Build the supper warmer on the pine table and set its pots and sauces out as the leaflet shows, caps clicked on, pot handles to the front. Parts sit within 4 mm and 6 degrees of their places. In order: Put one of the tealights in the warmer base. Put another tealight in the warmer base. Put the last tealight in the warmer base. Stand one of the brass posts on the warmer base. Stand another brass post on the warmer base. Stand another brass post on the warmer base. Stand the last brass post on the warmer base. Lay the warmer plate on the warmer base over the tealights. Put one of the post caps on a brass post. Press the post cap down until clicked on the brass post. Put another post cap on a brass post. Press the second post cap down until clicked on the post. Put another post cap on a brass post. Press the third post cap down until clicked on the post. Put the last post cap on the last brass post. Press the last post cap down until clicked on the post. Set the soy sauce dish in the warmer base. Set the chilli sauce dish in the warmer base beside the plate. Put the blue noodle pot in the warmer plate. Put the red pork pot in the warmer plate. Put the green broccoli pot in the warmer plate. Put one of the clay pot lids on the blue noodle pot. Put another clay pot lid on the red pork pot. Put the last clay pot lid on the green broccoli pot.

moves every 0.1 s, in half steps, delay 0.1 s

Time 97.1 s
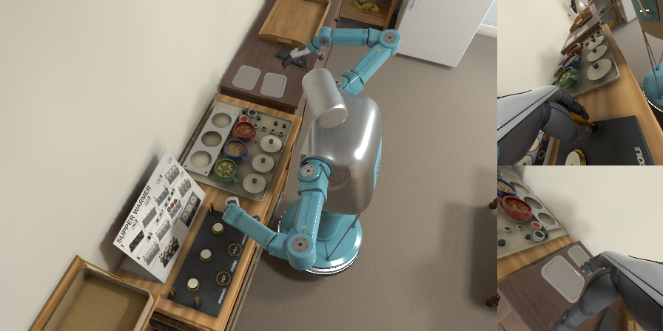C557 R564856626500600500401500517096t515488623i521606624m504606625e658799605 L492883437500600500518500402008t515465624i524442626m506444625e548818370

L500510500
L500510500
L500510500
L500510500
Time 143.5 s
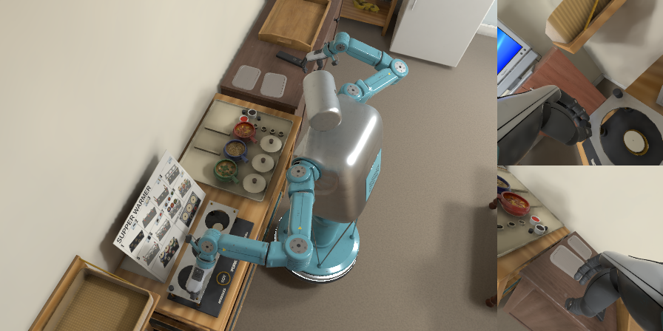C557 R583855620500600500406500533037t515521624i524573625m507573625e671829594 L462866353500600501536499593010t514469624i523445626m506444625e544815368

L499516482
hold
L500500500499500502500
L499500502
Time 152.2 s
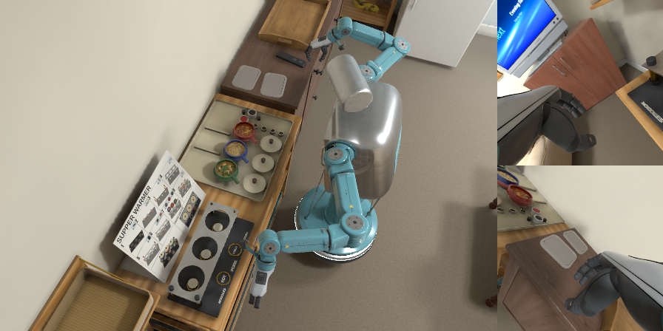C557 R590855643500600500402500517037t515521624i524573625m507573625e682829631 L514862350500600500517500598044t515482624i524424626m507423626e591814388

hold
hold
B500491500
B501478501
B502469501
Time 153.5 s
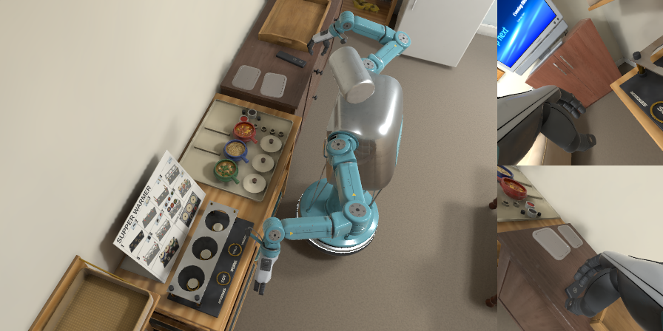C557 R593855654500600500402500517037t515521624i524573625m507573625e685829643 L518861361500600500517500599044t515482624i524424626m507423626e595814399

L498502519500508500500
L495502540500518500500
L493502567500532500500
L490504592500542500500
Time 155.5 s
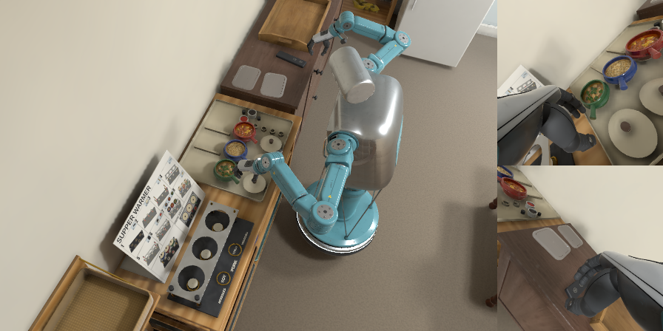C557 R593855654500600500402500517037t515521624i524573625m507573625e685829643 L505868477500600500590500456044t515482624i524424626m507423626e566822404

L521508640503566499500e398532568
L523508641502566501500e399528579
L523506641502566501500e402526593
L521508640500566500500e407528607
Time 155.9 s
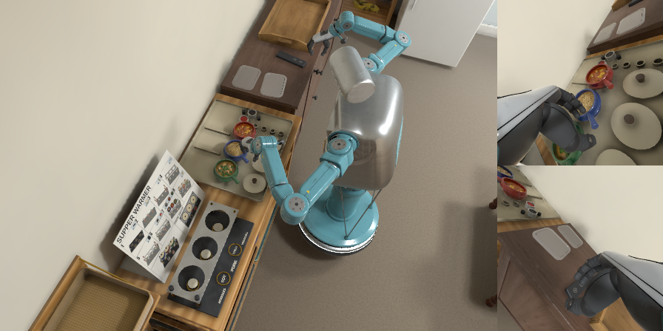C557 R593855654500600500402500517037t515521624i524573625m507573625e685829643 L509869506500600500559500419044t515482624i524424626m507423626e544829417

L521508640502564501500e418524621
L523506641502564501500e430520628
L523506641503566499500e441516638
L523508641500566500500
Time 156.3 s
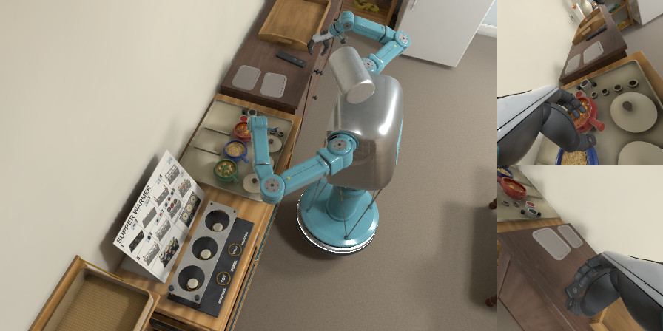C557 R593855654500600500402500517037t515521624i524573625m507573625e685829643 L514871535500600500516500401044t515482624i524424626m507423626e526834441

L521512640502566501500
L523518636502564501500
L519536617502554501500
L515550591502542501500
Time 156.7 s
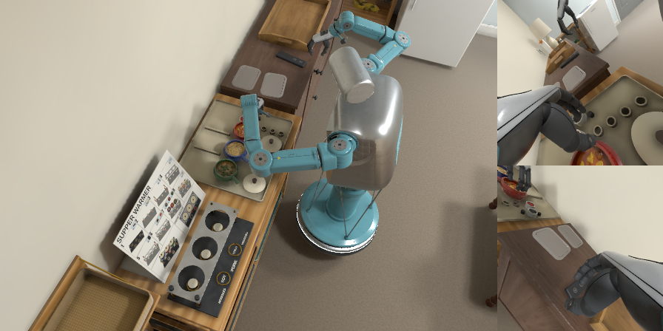C557 R593855654500600500402500517037t515521624i524573625m507573625e685830643 L518873564501600499469500405044t515482624i524424626m507423626e519837473

L508552554502524501500
L502544523
L499526506
hold
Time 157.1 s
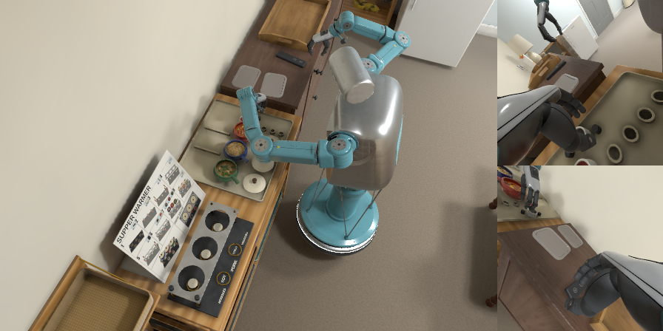C557 R593855654500600500402500517037t515521624i524573625m507573625e685830643 L520883577501600500451500413044t515482624i524424626m507423626e521842490

hold
hold
hold
L501504498t500493500i500506500m500506500
L501510498
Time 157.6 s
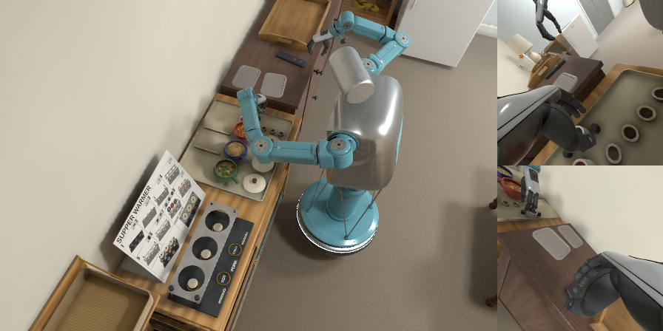C557 R593855654500600500402500517037t515521624i524573625m507573625e685830643 L520884578500600500451500413044t515482624i524424626m507423626e522843489

L501520498i500506500e501502498
L500528500t500495500i500507500m500506500
L500532500t500496500i500507500m500506500
L500532500t500496500i500507500m500506500
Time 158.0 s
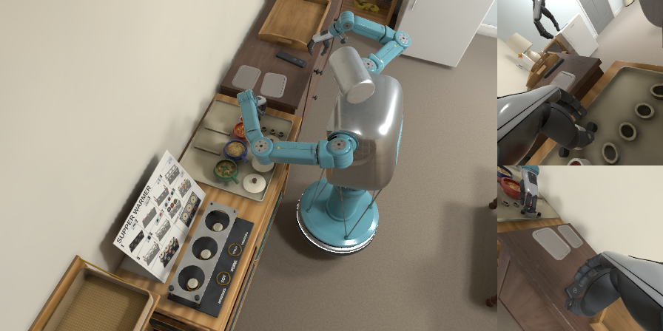C557 R593855654500600500402500517037t515521624i524573625m507573625e685829643 L520888577500600500451500413030t515475624i524431626m506430626e522844489

L500524500t500496500i500507500m500506500
L502516501t500496500i500507500m500506500
Lt500496500i500507500m500506500
Lt500495500i500507500m500506500
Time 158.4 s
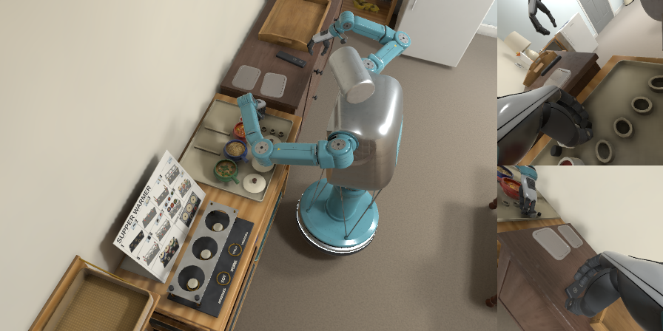C557 R593855654500600500402500517037t515521624i524573625m507573625e685829643 L520893577500600500451500413018t515471625i524440626m506437626e523847489

Lt500495500i500507500m500506500
Lt500497499i499503499m500502499
Lt501492497i498504497m500503497
Lt501487495i498505496m499505496
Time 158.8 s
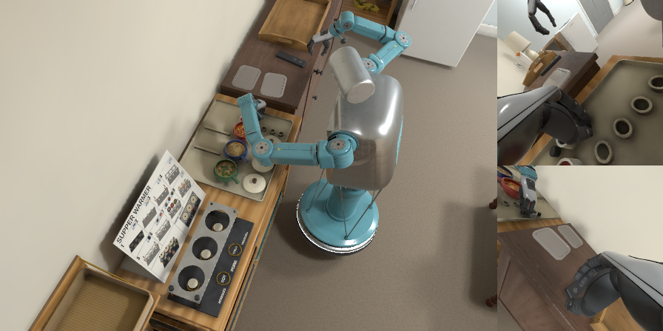C557 R593855654500600500402500517037t515521624i524573625m507573625e685829643 L520893578500600500451500413011t515469625i525445627m507442626e523847489

Lt501485495
Lt500491498i499504499m500504499
hold
hold
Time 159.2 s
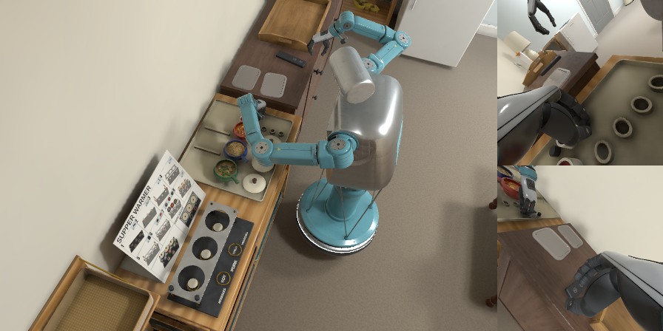C557 R593855654500600500402500517037t515521624i524573625m507573625e685829643 L520893577500600500451500413009t515467624i524445625m506442625e523847489

Li499505498
hold
hold
L498484499
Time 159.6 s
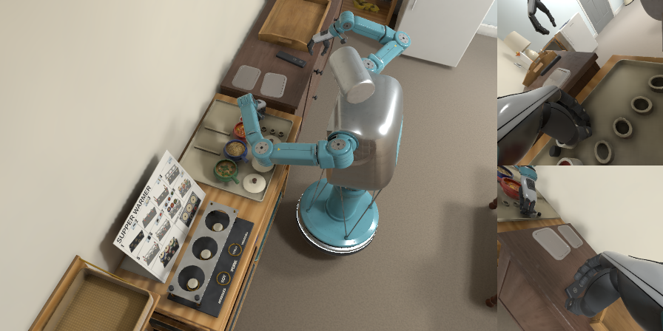C557 R593855654500600500402500517037t515521624i524573625m507573625e685829643 L520893577500600500451500413010t515468624i524445625m507441625e523847489

L497466497
L495440487500498500500
L490422473500494500500
L478416443500488500500
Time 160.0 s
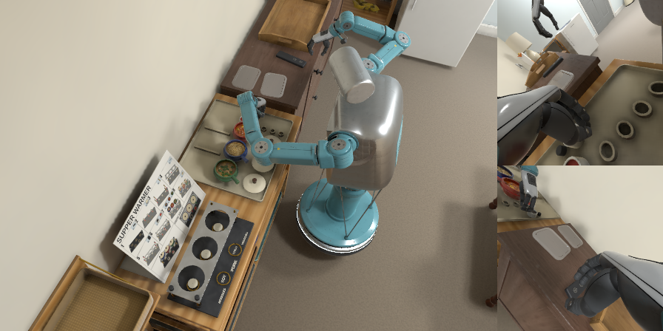C557 R593855654500600500402500517037t515521624i524573625m507573625e685829643 L520887576500600500451500413010t515468624i524445625m507441625e522844488

L464422415500480500500t501490497m499505498e483460413
L456440391500476500500t501489497e490466388
L453458382500476500500t502488496i499505498m499506497
L451476376499476497500t502487496
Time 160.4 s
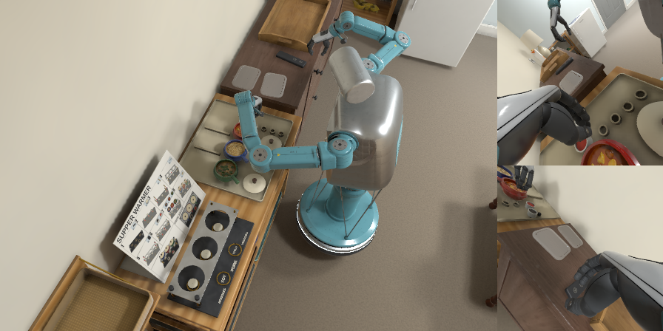C557 R593855654500600500402500517037t515521624i524573625m507573625e685829643 L513871560499600501463500407010t515468624i524445625m506441625e519836471

L451486374499478497500
L450494371498476499500t501488496i498506498
L449494373498476499500e538490399
L449496373498476499500e541486407
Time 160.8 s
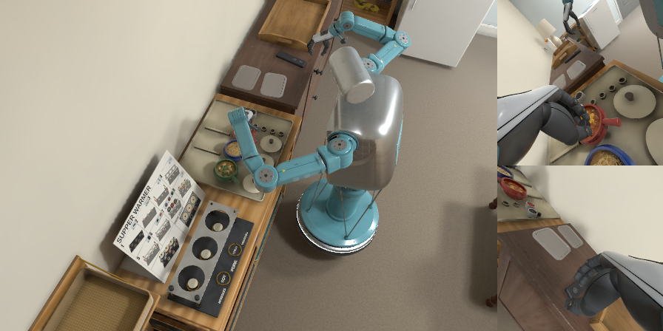C557 R593855654500600500402500517037t515521624i524573625m507573625e685829643 L505867537500600501477501403009t516467624i524445625m506442625e523835447

L451496374498476499500e546486415
L451496374500476500500e545486426
L449494373500476500500
L449496373498476499500
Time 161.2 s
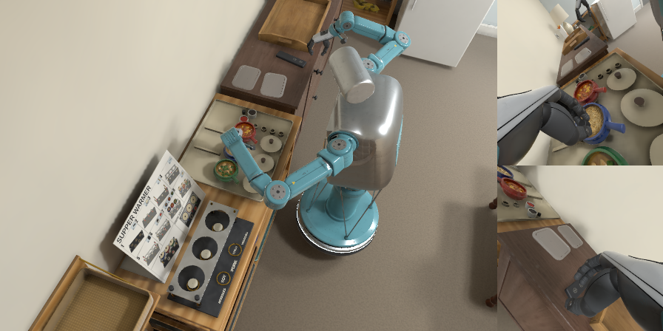C557 R593855654500600500402500517037t515521624i524573625m507573625e685829643 L493866507500600501497501400009t516467624i524445625m506442625e533832429

L449496373498478499500
L451494374499476502500t500488497
L451496374500476500500
L451496374498476499500
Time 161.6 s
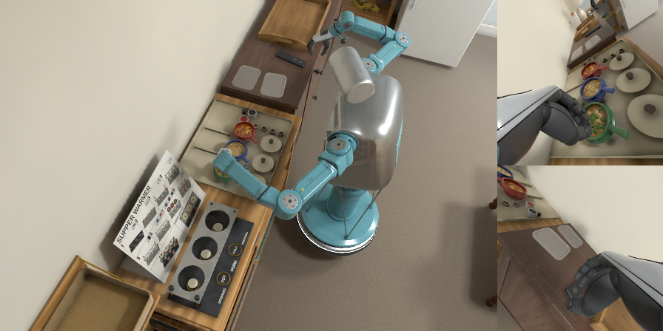C557 R593855654500600500402500517037t515521624i524573625m507573625e685829643 L483865481500600501514501401009t516467624i524445625m506442625e542831419

L451496378498478499500
L456500389497480501500e507490494
L463504408497482501500e500492500
L475512440497488501500e499498502
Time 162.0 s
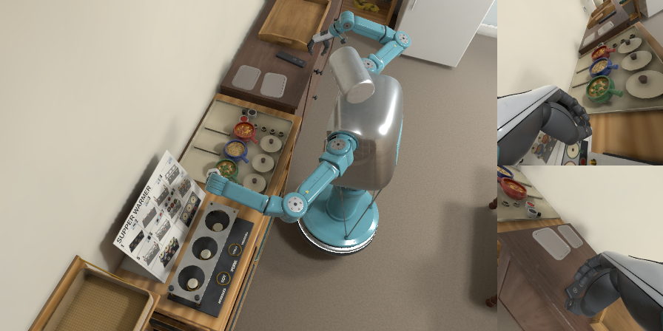C557 R593855654500600500402500517037t515521624i524573625m507573625e685829643 L473865455501600501530501404009t515467624i524445625m506442625e545829416

L485520466499494502500e497502501
L492516488
L498506495
L500500500498500499500
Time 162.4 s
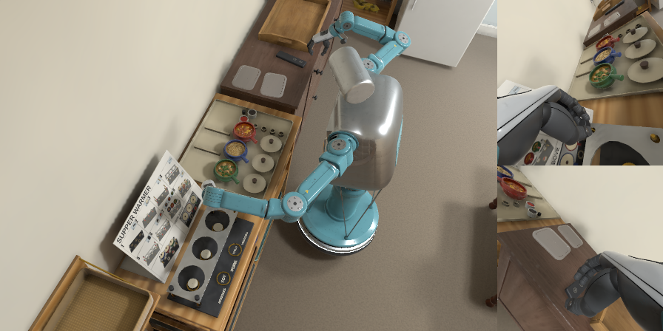C557 R593855654500600500402500517037t515521624i524573625m507573625e685829643 L470868446500600500535500406009t515467624i524445625m506442625e545829416

hold
hold
L500502500t499488496
L503502499
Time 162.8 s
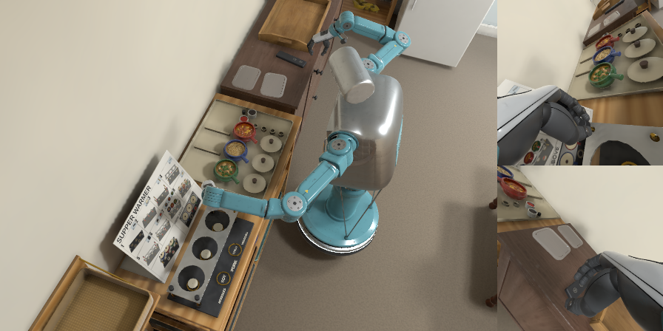C557 R593855654500600500402500517037t515521624i524573625m507573625e685829643 L470868446500600500535500406009t515467624i524445625m506442625e544829417

L503506499
L503508499
L500510500
L500512500
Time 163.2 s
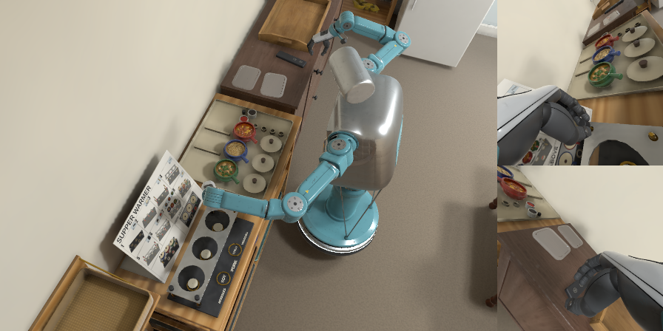C557 R593855654500600500402500517037t515521624i524573625m507573625e685829643 L470869446500600500535500406009t514467624i524445625m506441625e545829416

L500512500
L500512500
L500510500
L500512500
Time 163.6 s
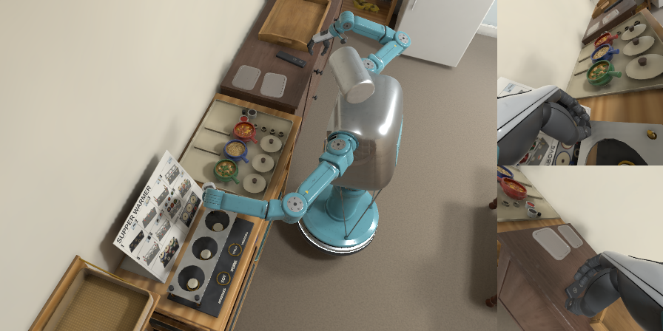C557 R593855654500600500402500517037t515521624i524573625m507573625e685829643 L470871446500600500535500406009t514467624i524445625m506441625e545830416

L500510500
hold
Lt502488496i499505498
hold
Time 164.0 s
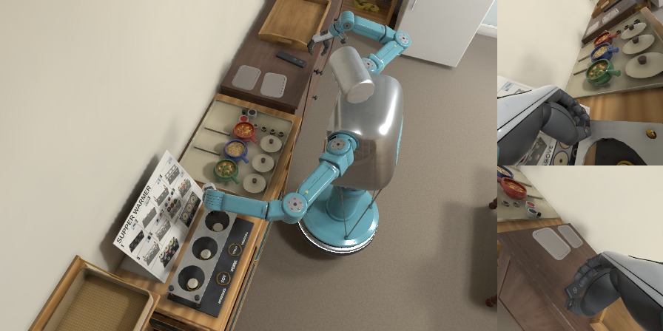C557 R593855654500600500402500517037t515521624i524573625m507573625e685829643 L470873446500600500535500406009t514467624i524445625m506441625e545830416

L500500500
hold
hold
hold
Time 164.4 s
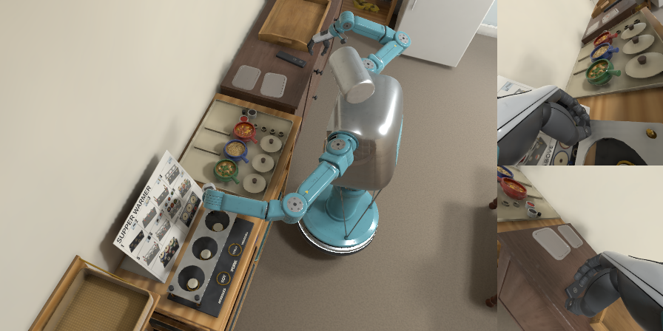C557 R593855654500600500402500517037t515521624i524573625m507573625e685829643 L470872446500600500535500406009t514467624i524445625m506441625e545830416

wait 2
Lt501491498i499504499m500505498
Lt500497499i500501499m500502499
Lt500501500i500499500m500499500
Lt500501500i500499500
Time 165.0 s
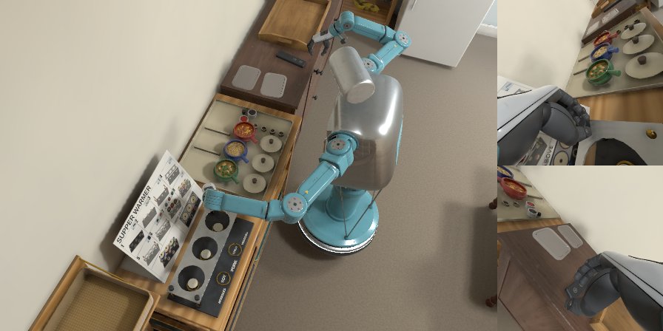C557 R593855654500600500402500517037t515521624i524573625m507573625e685829643 L470872446500600500535500406010t514467624i524445625m506441625e545830416

Lt500502500i500498500m500498500
Lt500502500i500497500m500498500
Lt500506500i500492500m500494500
Lt501507500i500488500m500492500
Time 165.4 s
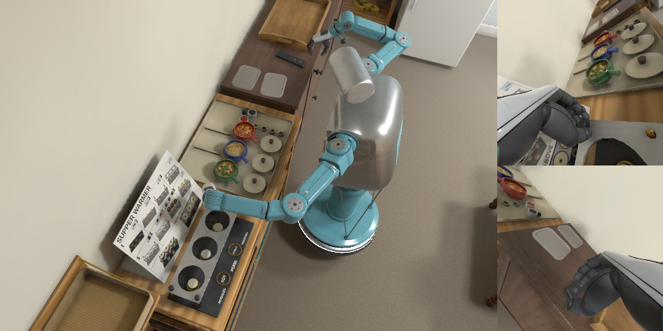C557 R593855654500600500402500517037t515521624i524573625m507573625e685829643 L470873446500600500535500406015t514470624i524442625m506439625e545830416

Lt501505500
Lt501502500
hold
L500492500m501500500
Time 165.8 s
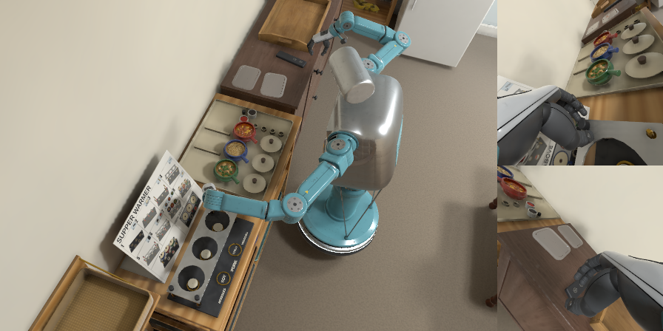C557 R593855654500600500402500517037t515521624i524573625m507573625e685829643 L470873446500600500535500406030t515476624i524431625m506431625e545830416

L500484500
L499478502
L498478504
L497482507
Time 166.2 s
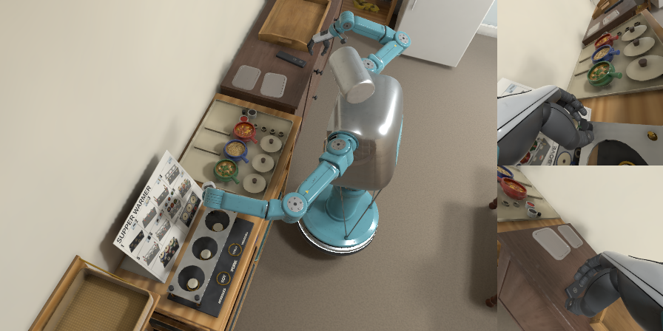C557 R593855654500600500402500517037t515521624i524573625m507573625e685829643 L470869446500600500535500406030t515476624i524431625m507431625e545830416

L494488513
L491494520
L489498524
L491504520
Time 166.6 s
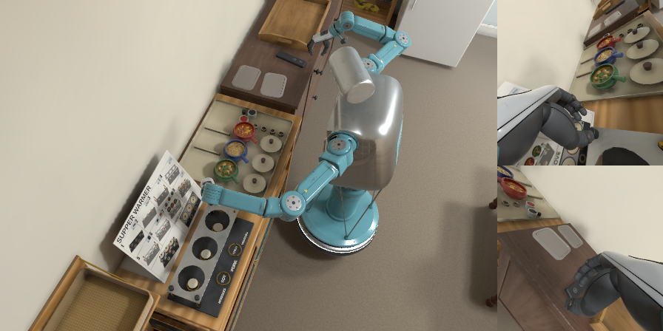C557 R593855654500600500402500517037t515521624i524573625m507573625e685829643 L469867448500600500535500406030t515476624i524431625m507431625e543829418

L494508513
L498512504
L499516502
L500518500
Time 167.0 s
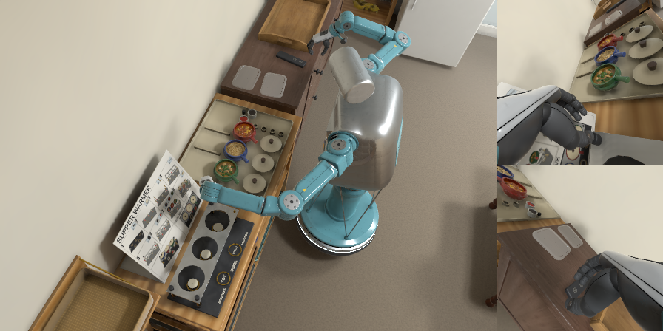C557 R593855654500600500402500517037t515521624i524573625m507573625e685829643 L467869451500600500535500406030t515476624i524431625m507431625e542830419

L500524500
L498532499t500500501
L499536497
L499538497
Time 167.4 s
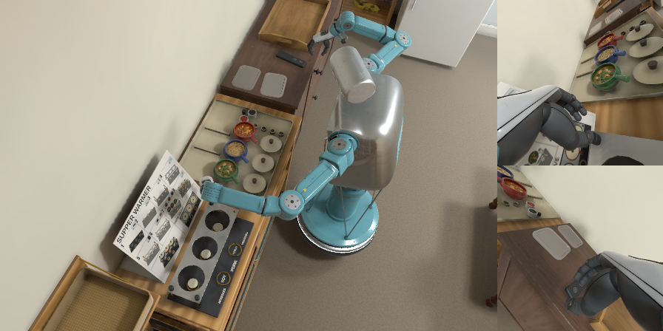C557 R594855654500600500402500517037t515521624i524573625m507573625e685829643 L468869451500600499536500407030t515476624i524431625m507431625e542830419

L498536499t500500501
L498522499
L498508499
L498490499
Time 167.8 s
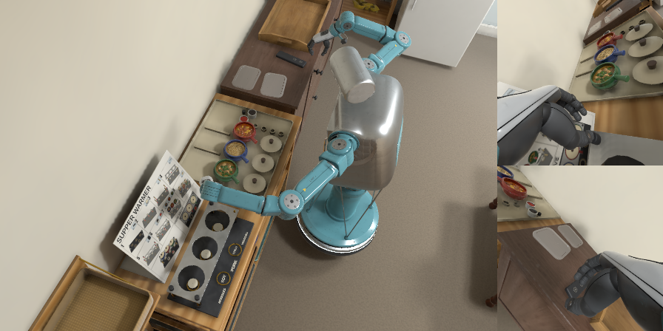C557 R594855654500600500402500517037t515521624i524573625m507573625e685829643 L467869451500600498535498406029t515475624i524431625m507431625e542830419

L500474500
L500474500504500502500
hold
hold
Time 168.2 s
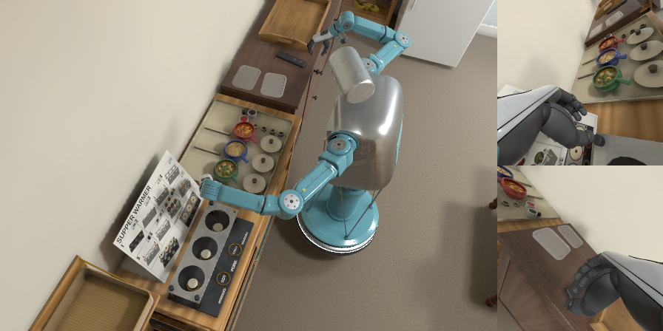C557 R593855654500600500402500517037t515521624i524573625m507573625e685830643 L467865451500600500535500406030t515475625i524431625m507431625e541829419

L500500500
hold
hold
L503494512t500502500i500498500m500497500
L508490530t500508500i500493500m500492500
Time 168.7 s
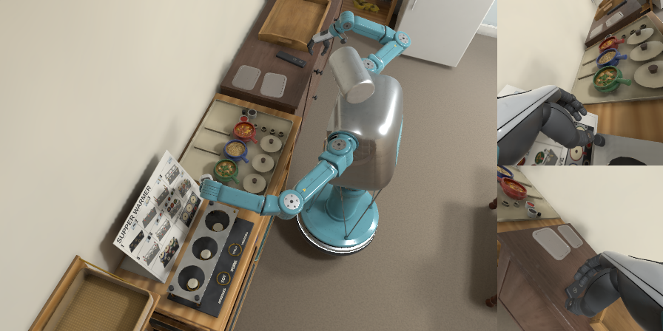C557 R593855654500600500402500517037t515521624i524573625m507573625e685829643 L467865451500600500535500406030t515475625i524431625m507431625e541829419

L516492560
L522502585
L528508610e496504505
L533510628e488502512
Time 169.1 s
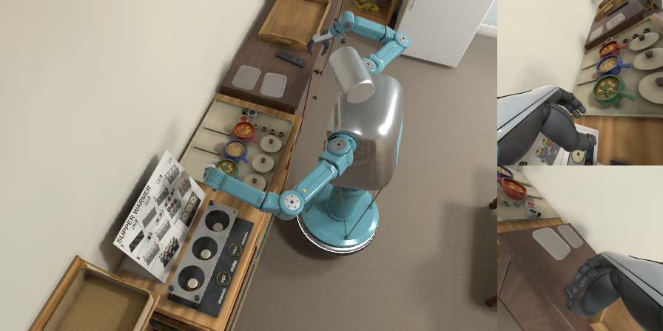C557 R593855654500600500402500517037t515521624i524573625m507573625e685829643 L471864465500600500535500406044t515483625i524424625m507424625e542830419

L536510638e478504523
L536510638
L536510636
L536510636
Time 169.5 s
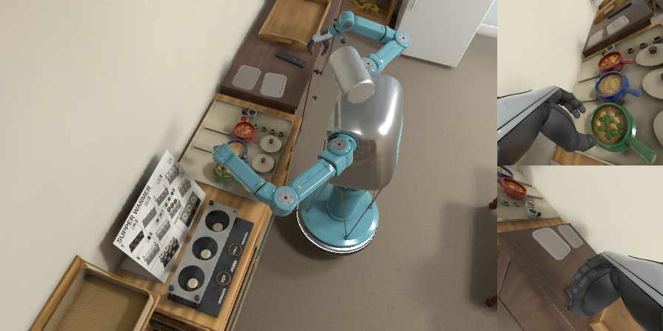C557 R593855654500600500402500517037t515521624i524573625m507573625e685829643 L478866494500600500535500406045t515483625i524424625m507423625e538831424

L536510638
L536510638e456506572
L536510638e456502581
L536508636
